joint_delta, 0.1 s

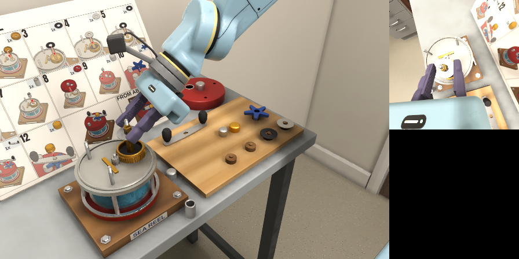R joints 15 46 53 109 37 16 76, 543 319 144, 14 77 -62, 98 -18 1, 35. Torso joints 474. Camera 137 515 449, 62 -52 -59, -65 -76 -1

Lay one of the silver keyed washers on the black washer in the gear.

R501505501501500495497490
